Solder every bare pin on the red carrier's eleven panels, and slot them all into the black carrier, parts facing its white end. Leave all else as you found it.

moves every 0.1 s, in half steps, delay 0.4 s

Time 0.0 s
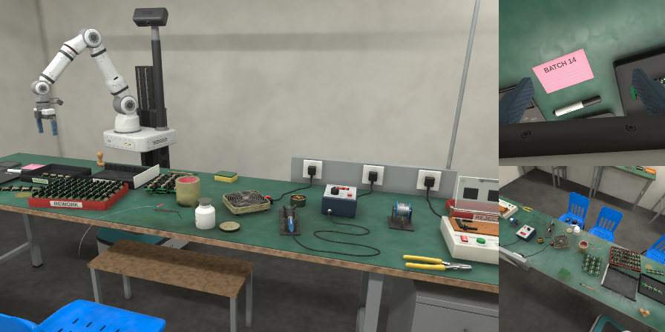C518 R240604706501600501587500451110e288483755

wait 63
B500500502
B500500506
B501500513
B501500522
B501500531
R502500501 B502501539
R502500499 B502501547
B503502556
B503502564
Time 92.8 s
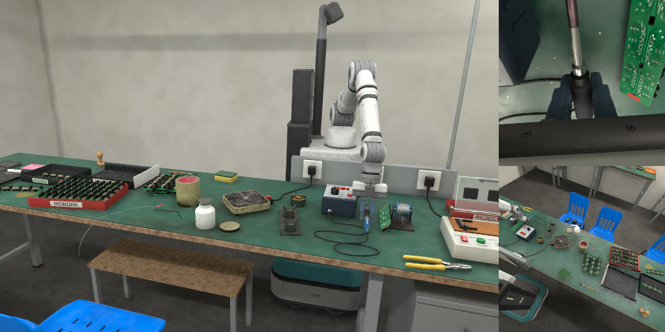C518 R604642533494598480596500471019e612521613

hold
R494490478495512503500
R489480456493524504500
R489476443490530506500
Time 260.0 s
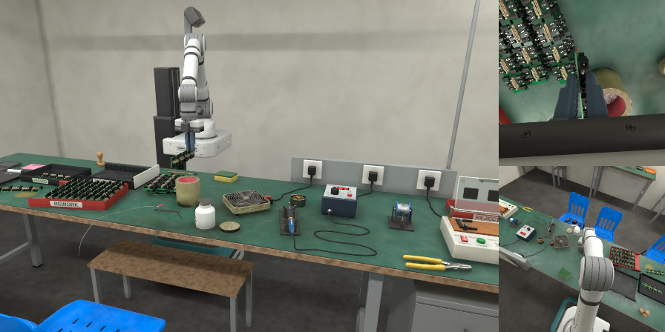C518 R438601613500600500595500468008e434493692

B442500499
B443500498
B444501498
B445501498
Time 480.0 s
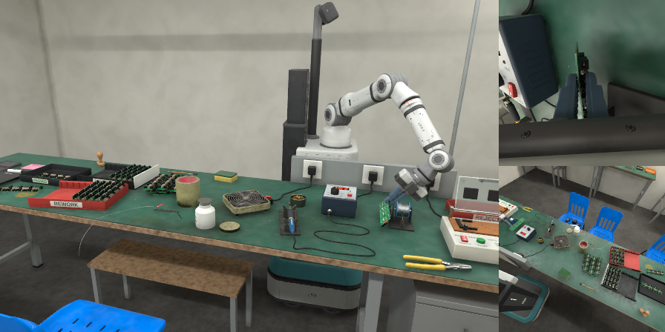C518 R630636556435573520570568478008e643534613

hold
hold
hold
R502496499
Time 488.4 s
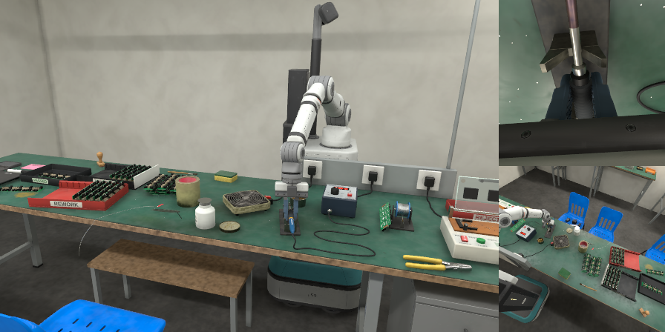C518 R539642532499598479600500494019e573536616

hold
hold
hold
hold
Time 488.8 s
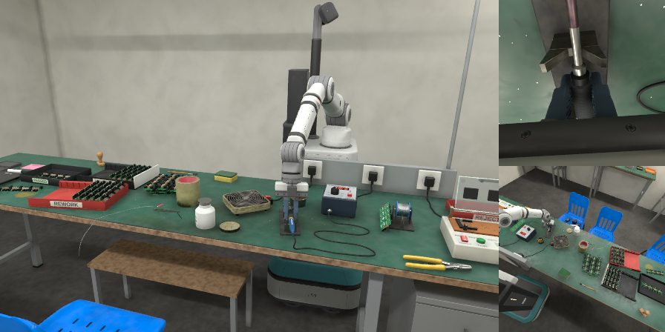C518 R539642532499598479600500494019e573536616

hold
hold
hold
hold
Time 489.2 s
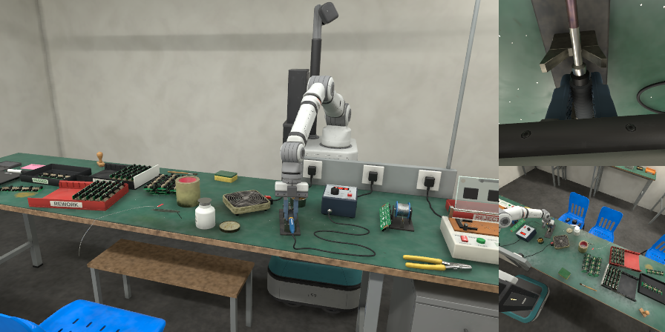C518 R539642532499598479600500494019e573536616

R500472500
R504444501
R519428499499502502500
R541434495500506500500
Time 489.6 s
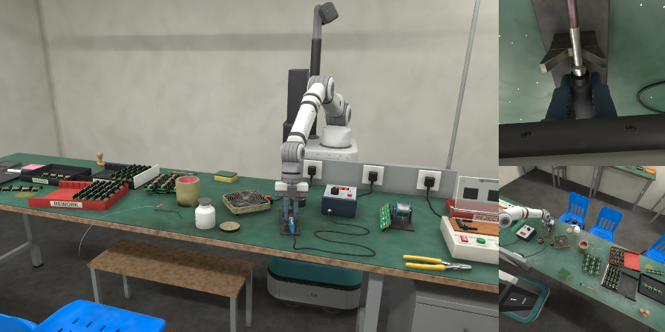C518 R539642532499598479600500494019e573536616

R571444484500508500500
R592458482500510500500
R604470483500512500500
R608478486501512498500
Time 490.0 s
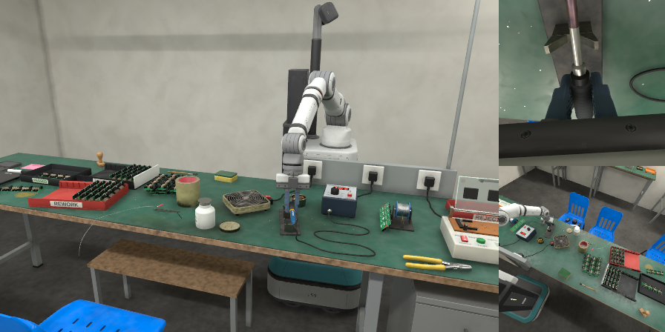C518 R540632532498598479600500494019e575530618

R610488491501510498500
R611496495500512500500
R611502497500512500500
R610504499498510499500
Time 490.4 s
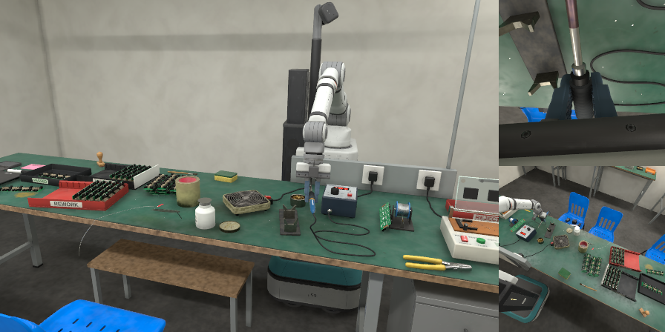C518 R558623529496598479599501486019e586522619

R608512501499510498500
R600524505501510498500
R573556514500508500500
R542584522
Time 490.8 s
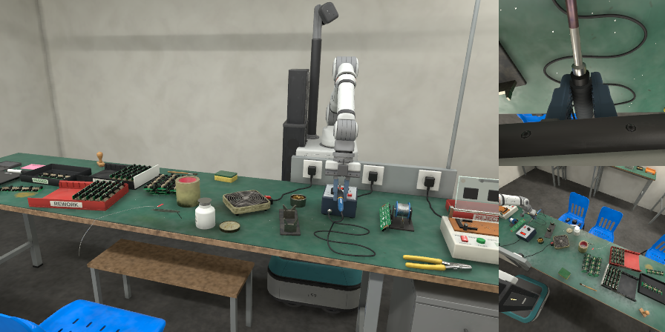C518 R582622528495598480597501478019e598517619

R519584522
R508566517
R503538511
hold
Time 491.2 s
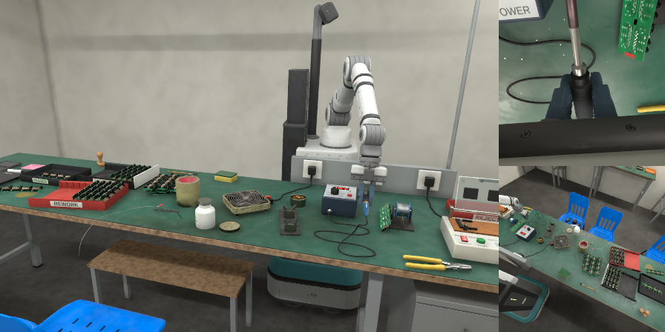C518 R602628529493598480596501471019e609517617

hold
hold
hold
hold
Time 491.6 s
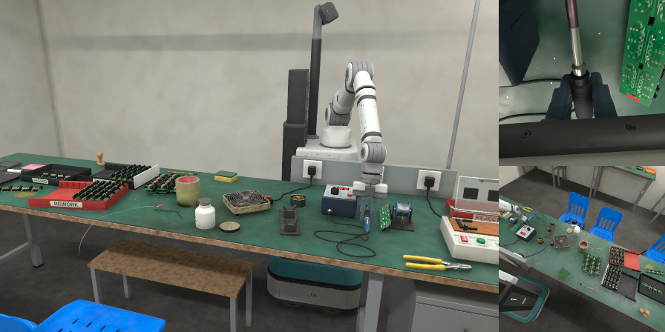C518 R604642533493598480596500470019e610523614

hold
hold
hold
hold
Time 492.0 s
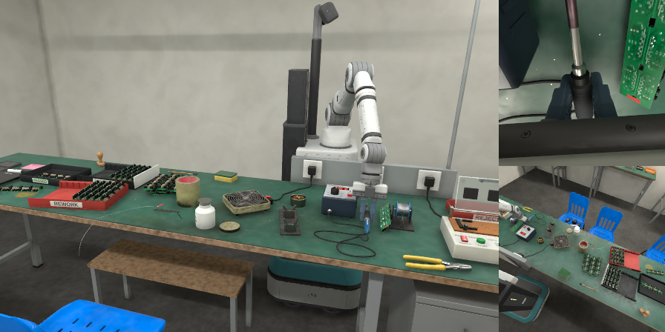C518 R604642533493598480596500471019e610523614

hold
hold
hold
hold
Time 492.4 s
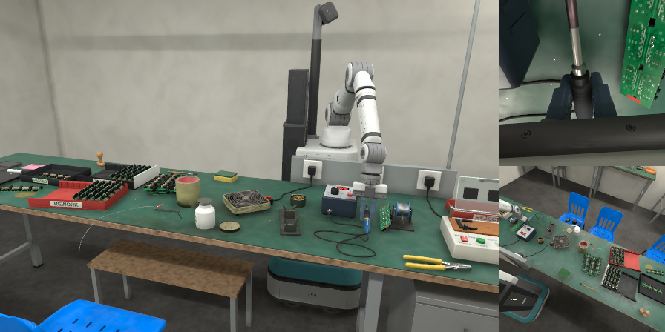C518 R604642533493598480596500471019e610523614

hold
hold
hold
hold
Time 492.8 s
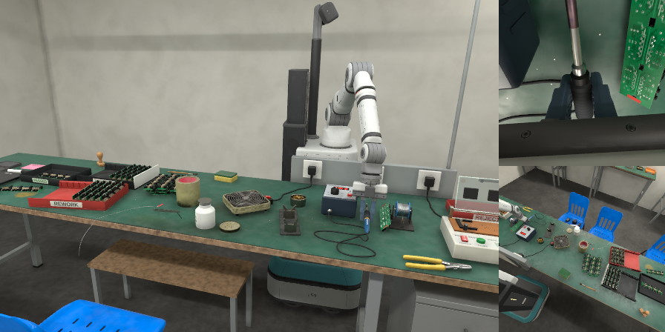C518 R604642533493598480596500471019e610523614

hold
hold
hold
hold
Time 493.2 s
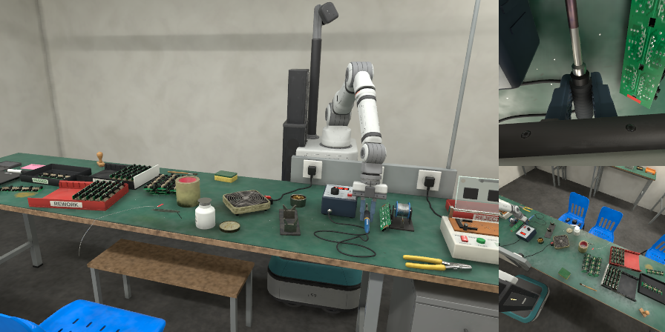C518 R604642533493598480596500471019e610523614

hold
R494490478495514503500
R490480454491526504500
R487474440488530505500
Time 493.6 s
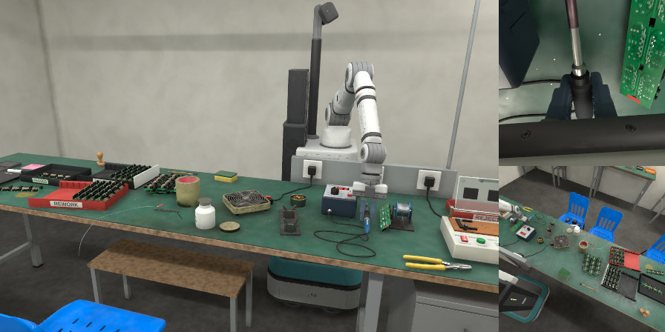C518 R604642533493598480596500471019e610523614

R486472438488532507500
R486470438488534507500
R489474441488534507500
R494478446488534507500
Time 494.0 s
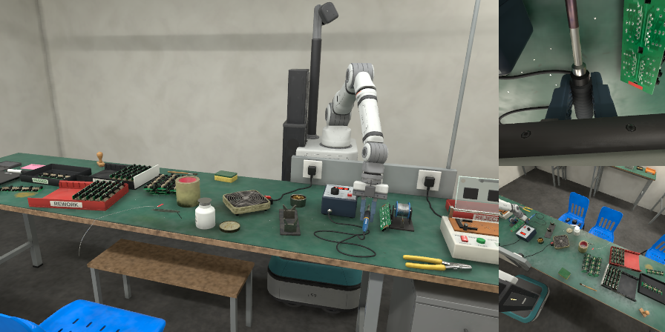C518 R603640528490597478592501461019e610524613

R500482454490534508500
R510488465492534508500
R520494474492534508500
R524500480493536509500
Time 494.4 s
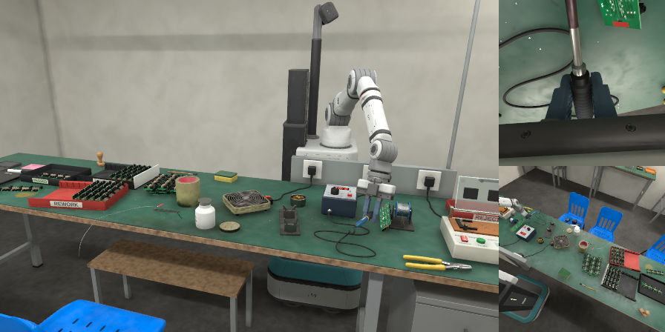C518 R601635515480594474580501440019e612530610

R527504485494534507500
R521512491496522505500
R512516495
R503518497500502500500
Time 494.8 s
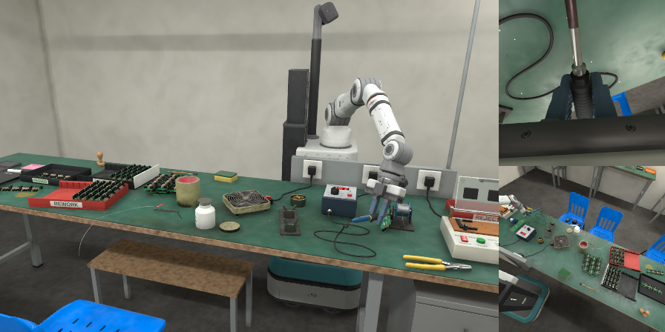C518 R602632507468591474562500422019e617538606

R500514500
R500506500
hold
R500502500
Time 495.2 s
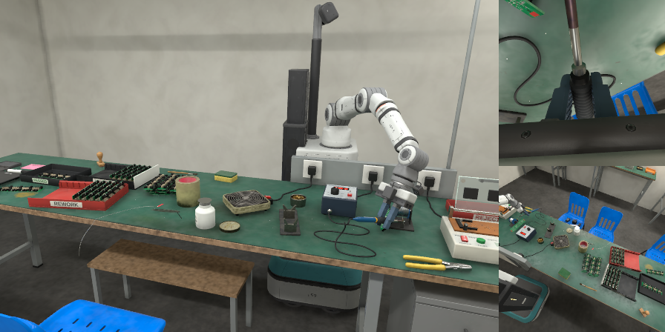C518 R607634505460589478548500412019e622547603

hold
hold
hold
hold
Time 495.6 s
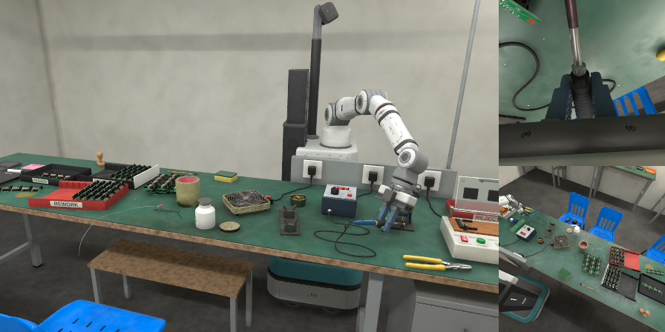C518 R607636505461589479548500412019e622548603

hold
hold
hold
hold
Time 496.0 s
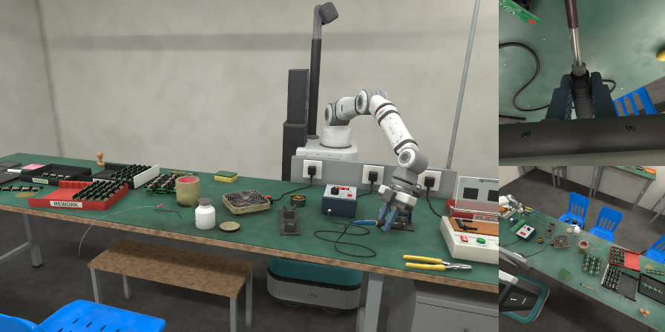C518 R607636505461590479548500412019e622548603

hold
hold
hold
hold
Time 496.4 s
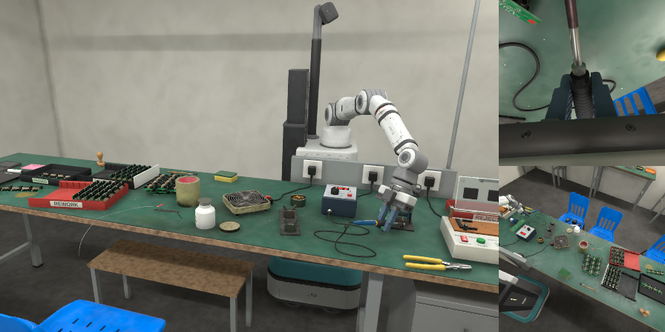C518 R607636505461590479548500412019e622548603

hold
hold
hold
hold
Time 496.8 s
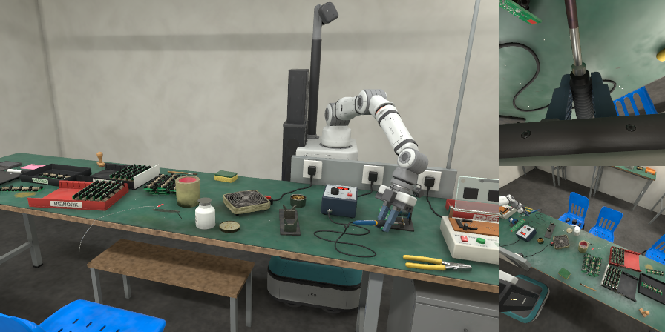C518 R607636505461590479548500412019e622548603

hold
hold
hold
R490482491497484503500
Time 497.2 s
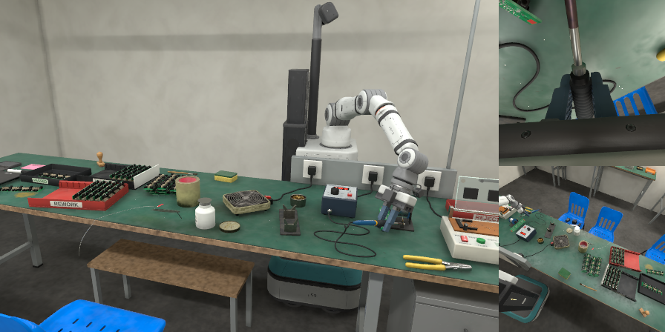C518 R607636505461590479548500412019e622548603

R480466488497468503500
R470470512499462502500
R467494543500464500500
R481524563500464500500
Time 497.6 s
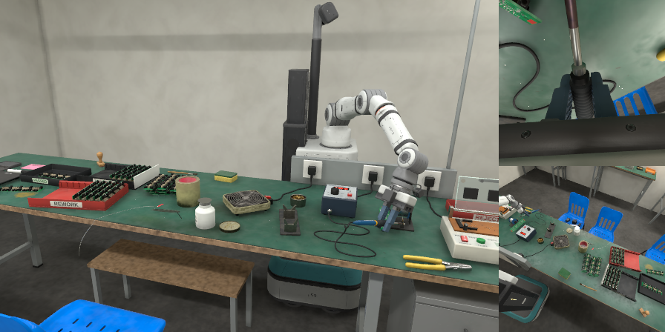C518 R607636505461590479548500412019e622548603

R497544570500466500500
R510542546500478500500
R513528514
R511520497
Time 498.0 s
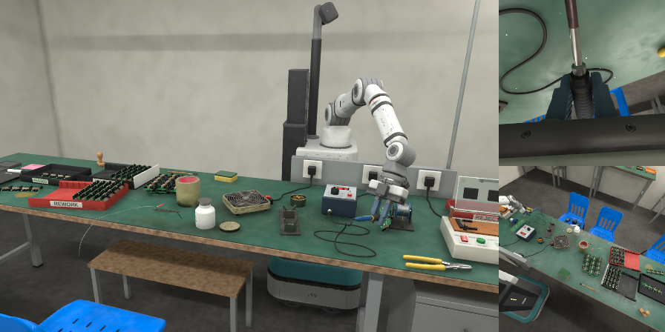C518 R601632508466589468568500427019e617535607

R508514494
R503506497500500500500
hold
hold
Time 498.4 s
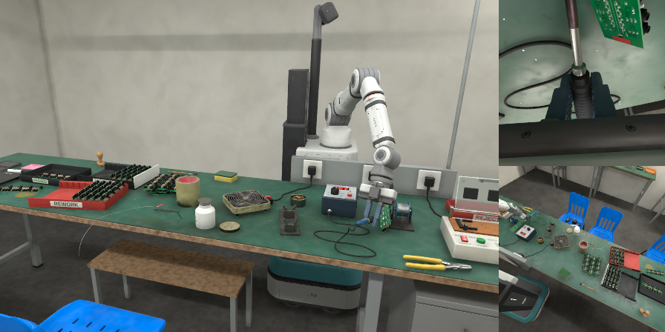C518 R602640517472589463579500439019e616529610

hold
hold
hold
hold
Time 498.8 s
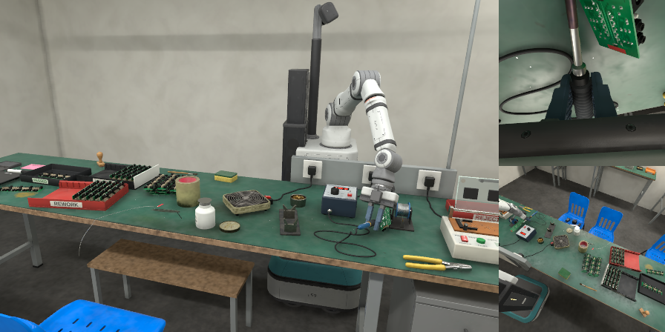C518 R603642517473589464580500439019e616530609

hold
hold
hold
hold
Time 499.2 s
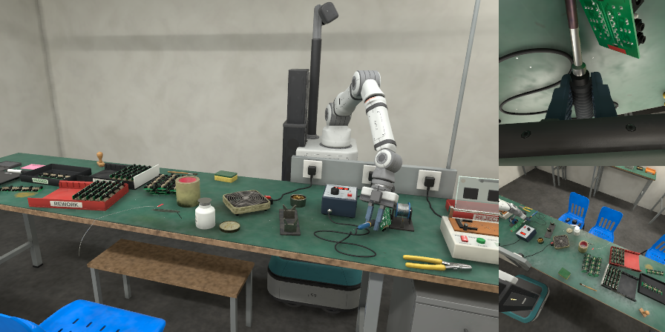C518 R603642517473589464580500439019e616530609

hold
hold
hold
hold
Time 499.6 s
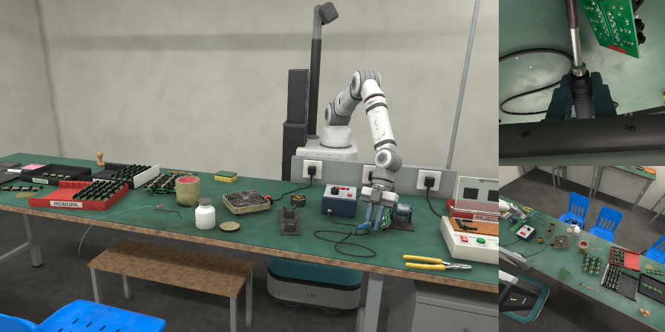C518 R603642517473589464580500439019e616530609

hold
hold
hold
hold
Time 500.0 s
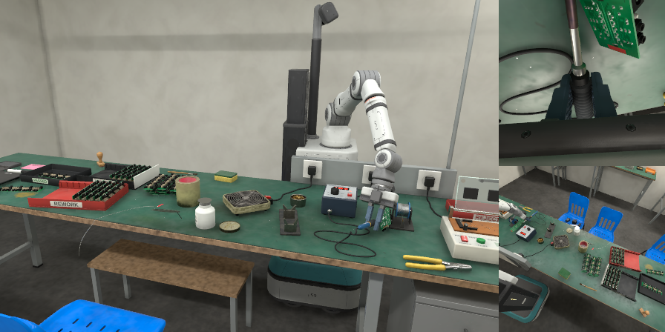C518 R603642517473589464580500439019e616530609

hold
hold
hold
hold
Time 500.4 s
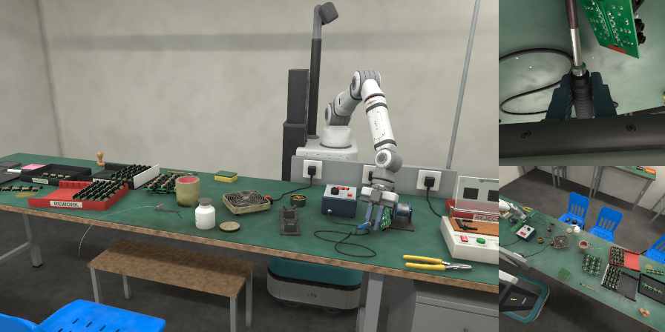C518 R603642517473589464580500439019e616530609

hold
hold
hold
hold
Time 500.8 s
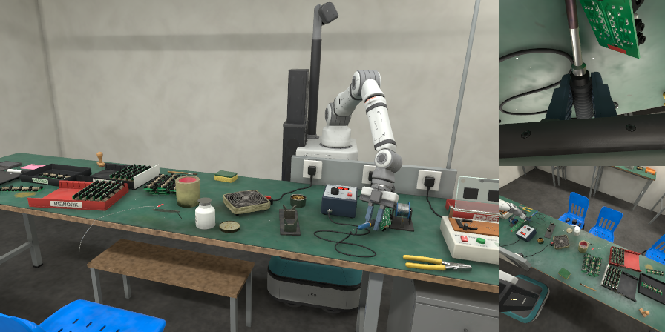C518 R603642517473589464580500439019e616530609

hold
R500498500
R493488509502496501500
R490480520505490497500
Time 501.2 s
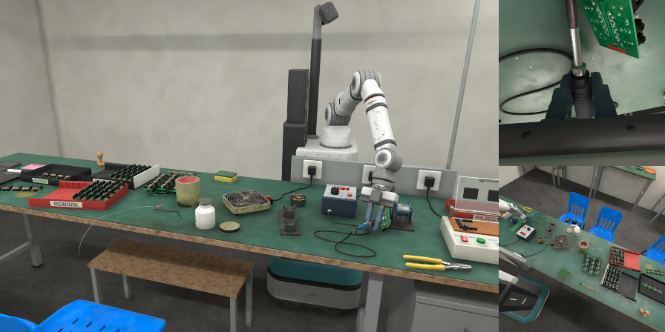C518 R603642517473589464580500439019e616530609

R495486532512482493500
R503500540517476490500
R509508544519472491500
R508510546520470489500
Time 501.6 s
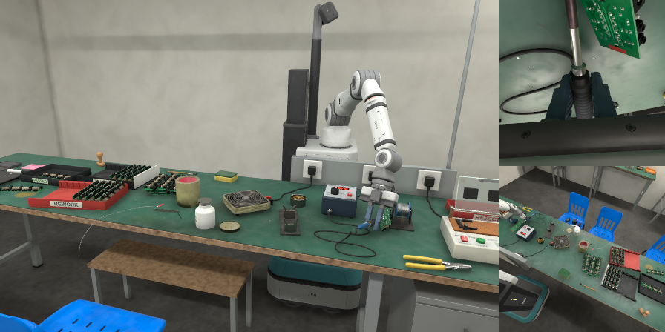C518 R603641517473589464580500440019e616529610

R507508541520472489500
R506508537517476492500
R504504522510486494500
R502500509
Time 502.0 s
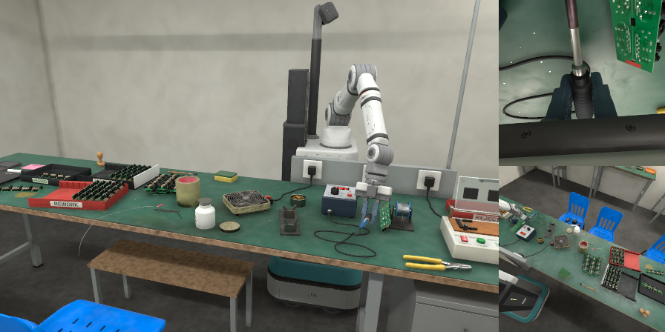C518 R603641525484594471589501454019e612524613

hold
hold
R500500500
hold
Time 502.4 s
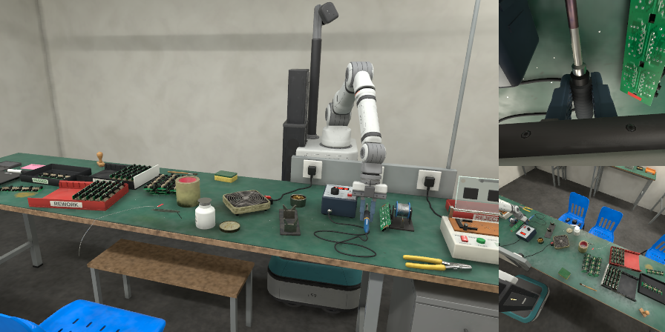C518 R604642533494598480595499470019e610522614

hold
hold
hold
hold
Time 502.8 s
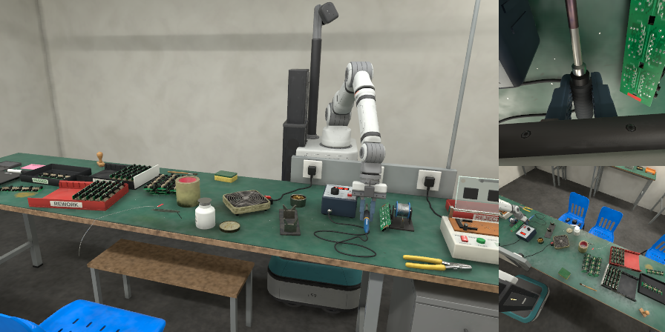C518 R604642533494598480595499470019e610522614

hold
hold
hold
hold
